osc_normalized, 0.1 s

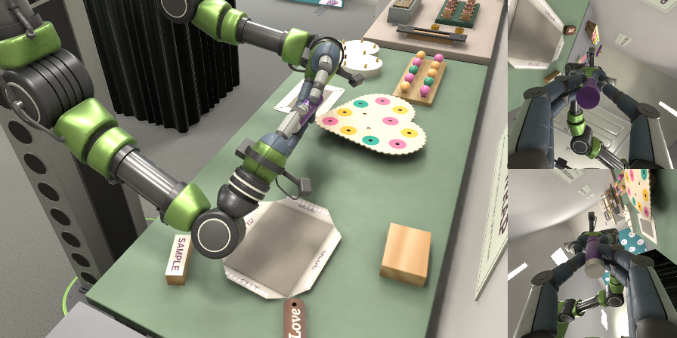R 512 -68 199, 17 98 11, -33 16 -93, 13, tips 0 -15 145, 12 15 146, -12 14 146. L 520 -33 205, 6 -97 -22, 33 -19 92, 30, tips 0 24 145, 12 -23 146, -12 -24 146. Base. Camera 673 -654 601, -30 70 -65, 93 36 -3

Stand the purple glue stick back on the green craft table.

[0.000, 0.000, 0.000, 0.000, 0.000, 0.000, 1.00, 0.000, 0.000, 0.000, 0.000, 0.000, 0.000, 0.000, 0.000, 0.000, 0.000, 0.000, 0.000, 0.000, 0.000, 0.000, 0.55, 0.000, -0.027, 0.003, 0.000, 0.021, 0.007, 0.000, 0.026, 0.003, 0.000, 0.000, 0.000]
